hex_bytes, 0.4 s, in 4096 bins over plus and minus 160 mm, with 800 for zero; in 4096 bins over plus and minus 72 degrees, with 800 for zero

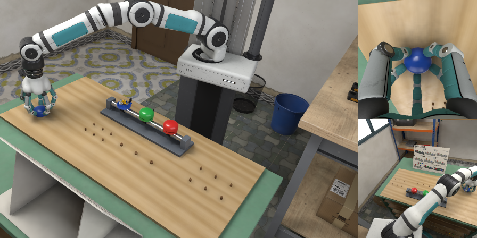R -458 776 1055, 0 100 0, 100 0 -6, 49, tips 0 -31 146, 30 -10 146, 20 27 146, -20 27 146, -30 -10 146. Base. Camera 812, 7 58 81, 99 -12 0

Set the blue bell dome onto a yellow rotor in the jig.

82F93D5AC7FD8017BEC86800800800800800800800800800800800800800800800800800800
